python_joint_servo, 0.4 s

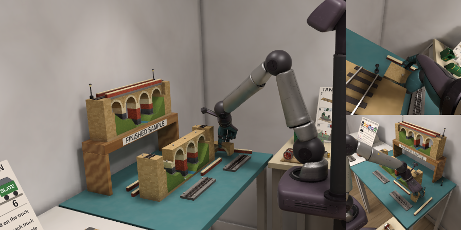R joints 5 19 -12 108 -46 43 114, 492 -217 65, 20 -1 -98, -5 -100 0, 45, tips 15 16 124, 23 76 125, 6 76 125, -10 41 60, -21 41 54. Torso joints 530. Camera -161 1477 643, 46 -86 -23, -88 -46 -6
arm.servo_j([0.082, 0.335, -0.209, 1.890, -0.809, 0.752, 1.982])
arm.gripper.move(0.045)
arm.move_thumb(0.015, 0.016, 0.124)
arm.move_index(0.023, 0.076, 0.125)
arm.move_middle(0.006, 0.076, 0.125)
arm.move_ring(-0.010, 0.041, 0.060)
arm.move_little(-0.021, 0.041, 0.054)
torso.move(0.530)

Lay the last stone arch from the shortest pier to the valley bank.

arm.servo_j([0.021, 0.071, -0.164, 2.076, -0.827, 0.774, 1.857])
arm.gripper.move(0.030)
arm.move_thumb(0.016, 0.037, 0.120)
arm.move_index(0.022, 0.065, 0.123)
arm.move_middle(0.006, 0.065, 0.122)
arm.move_ring(-0.010, 0.042, 0.057)
arm.move_little(-0.021, 0.042, 0.051)
